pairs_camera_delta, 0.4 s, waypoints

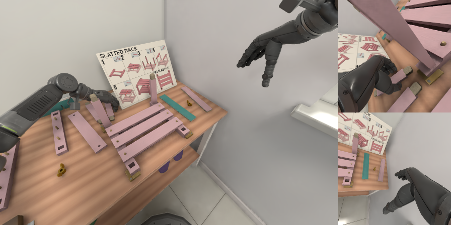R 252 -122 374, -3 70 71, -17 -71 69, 96, tips 15 -12 123, 21 106 124, 4 106 125, -13 107 122, -28 104 102. L -307 -9 635, -9 61 79, -88 32 -35, 39, tips 15 -20 124, 21 -73 125, 4 -74 125, -12 -74 122, -28 -76 109. Base. Camera 1261, 3 -70 -71

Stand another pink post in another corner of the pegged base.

R: position x=+0 y=+0 z=+0 rotation rx=+0.1 ry=+0.0 rz=+0.0 | L: position x=-1 y=+10 z=+9 rotation rx=-0.1 ry=+0.0 rz=+0.1 grip=-8 thumb thumb_x=+0 thumb_y=-4 thumb_z=+0 index index_x=+0 index_y=+3 index_z=+0 middle middle_x=+0 middle_y=+2 middle_z=+0 ring ring_x=+0 ring_y=+2 ring_z=+0 little little_x=+0 little_y=+3 little_z=+0 | base forward=+0 left=+0 turn_left=+0.0
